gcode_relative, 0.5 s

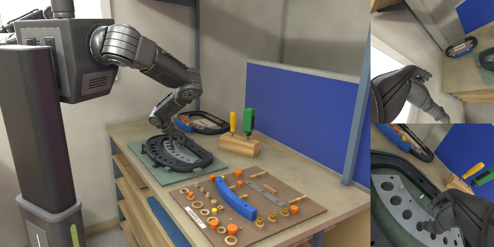R 510 -79 43, 0 0 -100, 87 -49 0, 29, tips 13 19 105, 20 60 105, 5 60 106, -8 34 56, -18 32 50. L 383 402 488, 0 0 -100, -100 0 0, 81, tips 13 10 103, 18 -89 104, 3 -90 105, -11 -90 102, -24 -88 86. Base. Camera -530 -805 609, 79 52 -33, 54 -84 -2

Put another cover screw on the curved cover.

T1 G91 G1 X0.1 Y0.6 Z-5.8 A0.0 B0.0 C0.0 S29.1
